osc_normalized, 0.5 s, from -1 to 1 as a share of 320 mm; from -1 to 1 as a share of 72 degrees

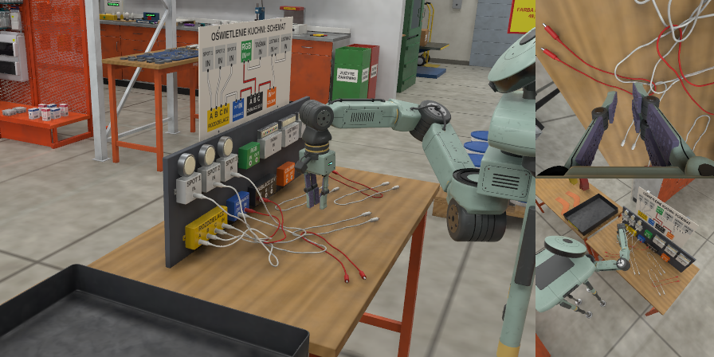R 637 -26 151, -4 -12 -99, 96 -27 -1, 22. Base. Camera 120 1403 729, 40 -86 -32, -90 -43 3

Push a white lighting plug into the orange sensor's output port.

[0.000, 0.000, 0.000, 0.000, 0.000, 0.000, 0.63, 0.000, -0.268, 0.002]
